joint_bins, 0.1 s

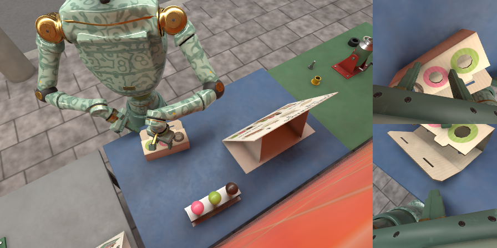R joints 29 31 -68 118 54 -64 13, 319 23 31, 17 65 -74, 97 -26 0, 0. L joints 47 34 -56 109 99 -129 75, 418 164 74, 1 0 -100, -50 -87 -1, 58. Torso joints 367. Base. Camera 857 287 980, -51 -2 -86, 3 100 -3

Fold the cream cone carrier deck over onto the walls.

129 123 127 128 127 124 132 0 128 128 128 128 128 128 129 135 128 128 128 128
